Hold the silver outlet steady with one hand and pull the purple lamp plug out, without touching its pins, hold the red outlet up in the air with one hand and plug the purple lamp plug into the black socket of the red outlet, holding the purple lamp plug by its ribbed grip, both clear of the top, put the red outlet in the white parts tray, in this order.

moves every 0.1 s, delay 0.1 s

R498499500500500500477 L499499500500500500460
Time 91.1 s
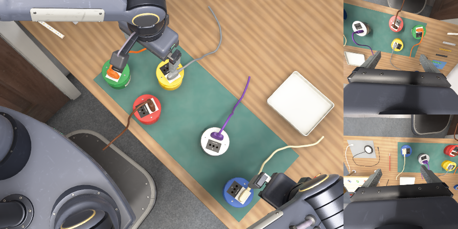C579 R550680244500600500421500561110e483608205 L488693322500600500421500561110e413615313

R498503502499502502500 L500501497498496499460
R498510505498505505500 L502505493495491498460
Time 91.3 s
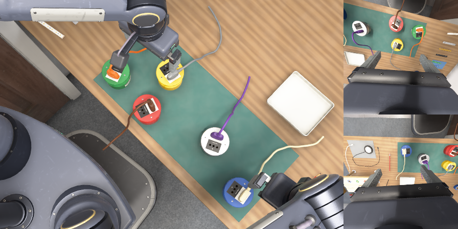C579 R549681244499600499422499562110e484608205 L489693322501600499419501559100e413615313

R499517509496508509500 L505508490493485498460
R498523512495510512500 L507510486490481497460
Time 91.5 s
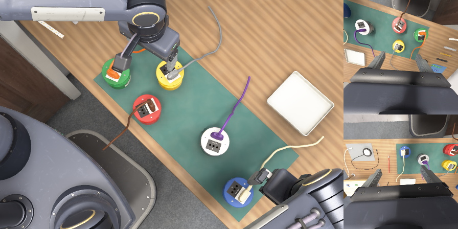C579 R549685246492600497425496566110e489609208 L490695320502600494414505550071e413615314

R498526514494511514500 L508511484489478497460
R497525514494512514500 L508511484489477497469
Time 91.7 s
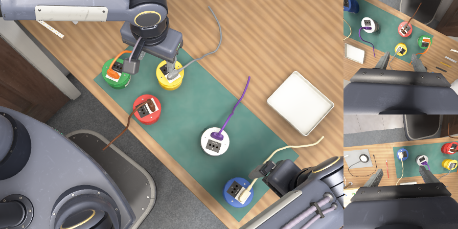C579 R549691249481598494432492573088e497612212 L492697316506599486407511534047e414616314

R497525514495512514500 L508510484488477496500
R497525514495512514500 L507510485488478496500
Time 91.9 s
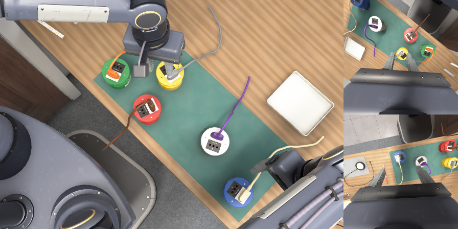C579 R549696252470595492440488579087e504615217 L494700313512597479402515516030e414616315

R498524514494512513500 L508510485489478496500
R498524515494511513500 L509510485489478496500
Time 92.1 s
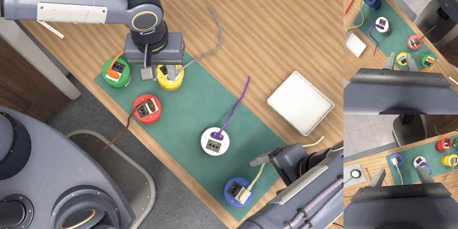C579 R549702255459591491450486585087e511620221 L496702309519595473402519498030e414616315

R498524515495511514500 L509510486489478496500
R498525515495512514500 L509510486489478496500
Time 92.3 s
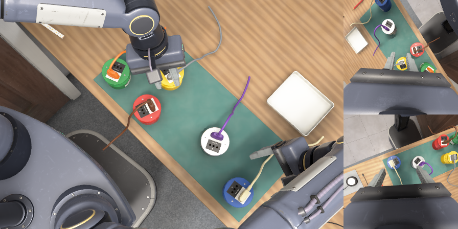C579 R549708259448585491459484590087e518626226 L499705306526591469404520479030e413616316

R498523514494512513500 L509509486489478497500
R498523515494512513500 L509509486489478497500
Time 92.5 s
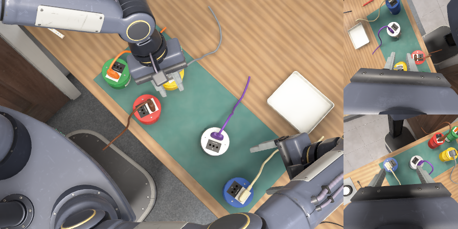C579 R549713262439579492469485594087e524632230 L501707303534588467410520462030e413616316

R498524516495512514500 L509510486488478496500
R498523516495512514500 L509510487489478496500
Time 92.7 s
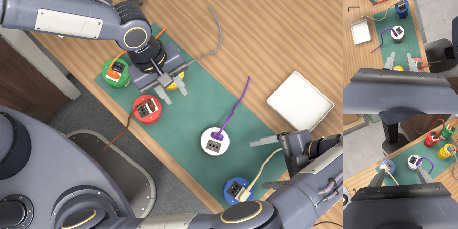C579 R549719266430571495479486597087e530639234 L503709300542584465418518445030e414616316

R499523516494512513500 L509510487489478496500
R499524516494512513500 L510511486489478496500
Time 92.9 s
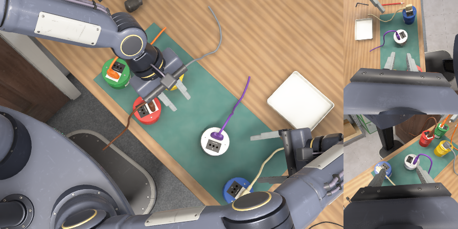C579 R549724269423564499490489599087e534648237 L506712297550580466430515430030e414617317

R498523516495512514500 L511512487489478496500
R498524516495512514500 L512513487489478496500
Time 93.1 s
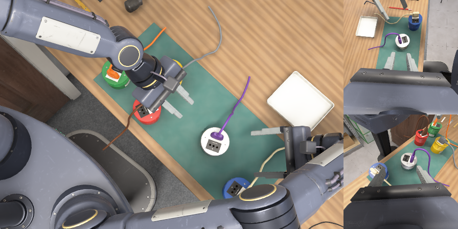C579 R549729273417555503500493600087e538657239 L509715294558576469443510419030e416618318

R493526516495511512500 L515519487490480497500
R485526514496508509500 L520526486491483497500
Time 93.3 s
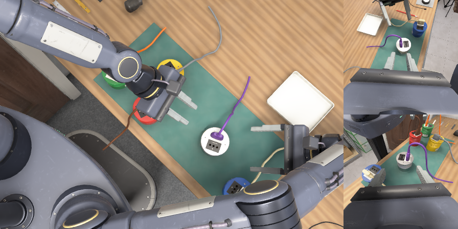C579 R548735277412547509509498600087e540665241 L512719291564572473457504410030e420622321

R481523510498505506500 L521527488494489498500
R480517505 L519524492498496499500
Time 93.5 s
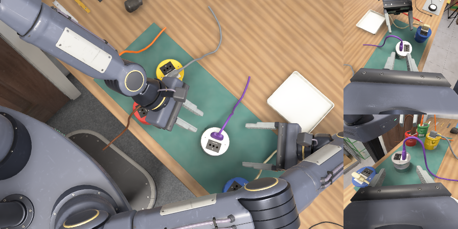C579 R544741279410542511513500599087e541669242 L517725289567570475465500406030e426629326

R484510501 L513516493
L504507497
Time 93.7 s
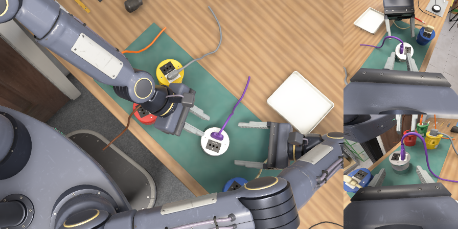C579 R540743279410542512513500599087e541668242 L521730287567570475466500406030e431634326

R498499500
hold
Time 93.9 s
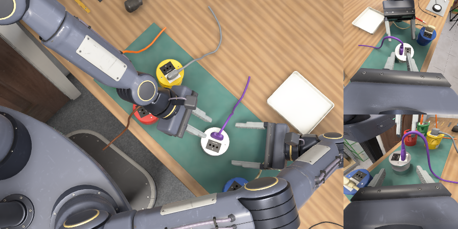C579 R540743279410542512513500599087e541668242 L521730287567570475466500406030e431634327

L499499500
hold
hold
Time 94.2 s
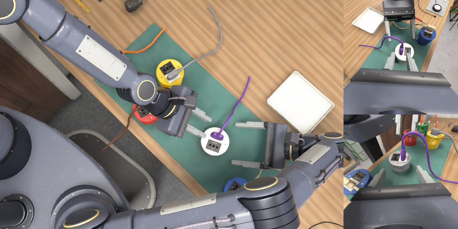C579 R540743280410542512513500599087e541668242 L521730287567570475466500406030e431634327

R498498500 L498498500
hold
hold
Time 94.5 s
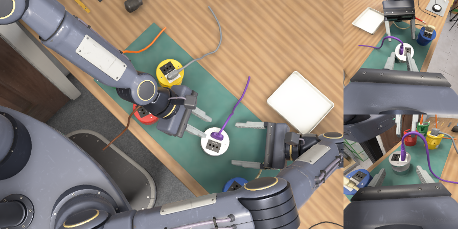C579 R540743280410542512513500599087e541668242 L521730287567570475466500406030e431634327

R496500499 L500501499
R484506500 L507508496
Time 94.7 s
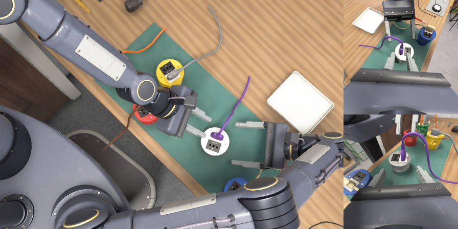C579 R539743280410542512513500599087e541668242 L521730287567570475466500406030e431634327

R472512502 L514515492
R470513502 L515517492
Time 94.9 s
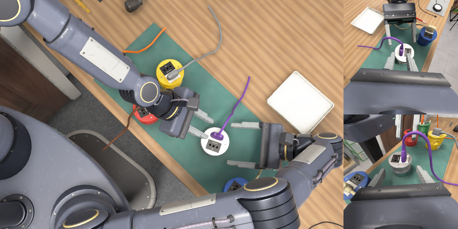C579 R534746280410542512513500599087e540666242 L524733286567570475466500406030e435637326

R474511501 L512514494
R479508501 L509511495
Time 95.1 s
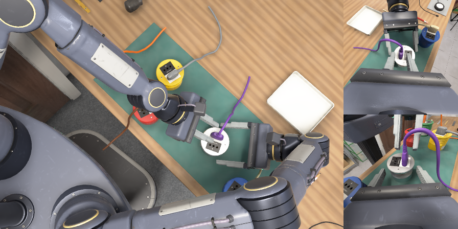C579 R528749280410542512513500599087e540665242 L527737284567570475466500406030e438641325

R485506501 L506508496
R491503501 L503504498
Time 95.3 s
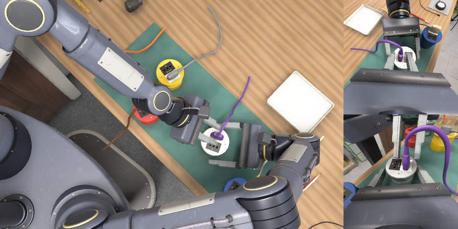C579 R525750280410542512513500599087e540664242 L529739283567570475466500406030e440643325

L500501499
hold
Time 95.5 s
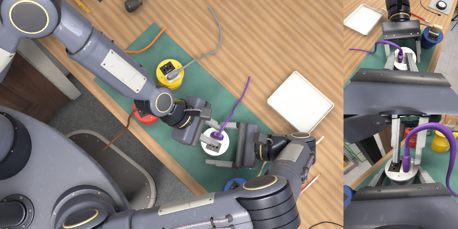C579 R524751281410542512513500599087e540664242 L529739283567570475466500406030e441644325

hold
R499499499500500500460 L499499500500499500470
R499499499500500500460
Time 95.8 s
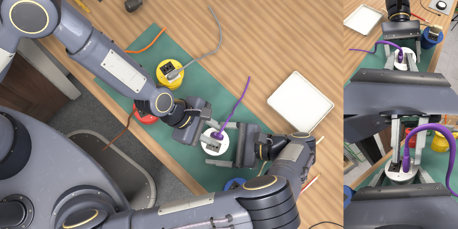C579 R524751281410542512513500599087e540664242 L529739283567570475466500406030e441643325

R499499500500500500460
R499499500500500500460
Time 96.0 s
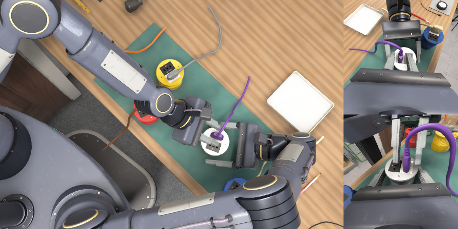C579 R524751280410542512513500599073e540664242 L529739283568570476467500406030e441643325

R498500500500500500490
R498500500500500500490
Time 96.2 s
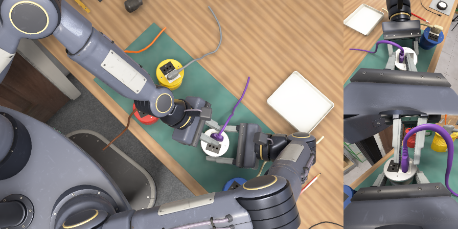C579 R524751281410542512513500599069e540664242 L529739283567570476466500406014e441643324

R498500500500500500490
hold
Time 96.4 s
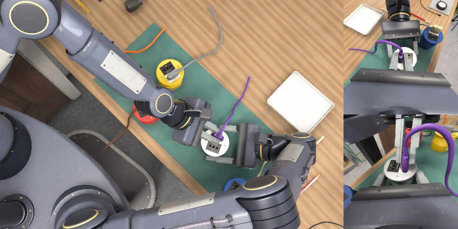C579 R524751281410542512513500599069e540664242 L529739283567570476466500406013e441643324

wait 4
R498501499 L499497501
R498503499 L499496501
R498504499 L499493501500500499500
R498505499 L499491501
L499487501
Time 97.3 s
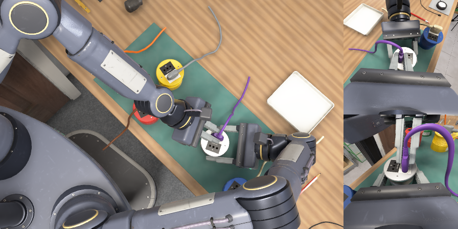C579 R524751281410542512513500599069e540664242 L529739283567570475466499406013e441643324

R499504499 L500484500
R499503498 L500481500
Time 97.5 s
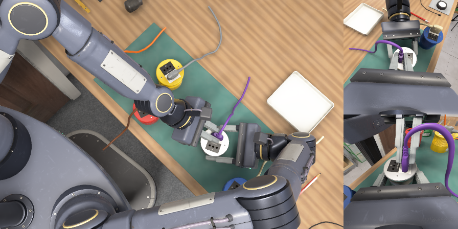C579 R524750281410541512513499599069e540665242 L529738283567570476466500406013e440641322

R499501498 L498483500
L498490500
